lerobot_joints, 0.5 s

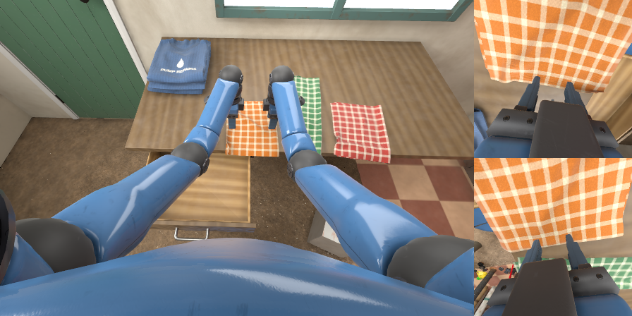R joints -10 40 61 0 -101 -83, 653 -119 848, 0 0 -100, 100 4 0, 50. L joints -17 43 56 0 -99 -71, 648 46 848, 0 0 -100, -100 -4 0, 51. Torso joints 638. Base. Camera 95 3 1545, 47 2 -88, 4 -100 0
{"right_j1.pos": -9.6, "right_j2.pos": 40.2, "right_j3.pos": 60.6, "right_j4.pos": -0.1, "right_j5.pos": -100.8, "right_j6.pos": -82.6, "right_grip.pos": 53, "left_j1.pos": -16.7, "left_j2.pos": 42.8, "left_j3.pos": 55.8, "left_j4.pos": -0.1, "left_j5.pos": -98.7, "left_j6.pos": -71.3, "left_grip.pos": 55, "t1.pos": 637.7, "forward.pos": 0.0, "left.pos": 0.0, "turn_left.pos": 0.0}

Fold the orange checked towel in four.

{"right_j1.pos": -9.2, "right_j2.pos": 39.8, "right_j3.pos": 56.3, "right_j4.pos": 0.0, "right_j5.pos": -96.0, "right_j6.pos": -81.8, "right_grip.pos": 53, "left_j1.pos": -16.6, "left_j2.pos": 43.3, "left_j3.pos": 49.7, "left_j4.pos": -0.1, "left_j5.pos": -93.2, "left_j6.pos": -72.2, "left_grip.pos": 55, "t1.pos": 637.8, "forward.pos": -0.1, "left.pos": 0.0, "turn_left.pos": 0.0}
